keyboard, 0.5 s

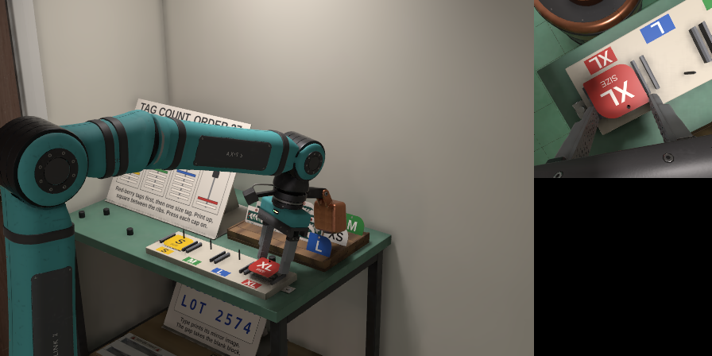R -2 746 1436, -24 96 -13, -58 -3 82, 64. Camera 786, -1 37 93, 100 2 0

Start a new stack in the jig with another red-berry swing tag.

> d3 r5 w5 i1 l1 z15
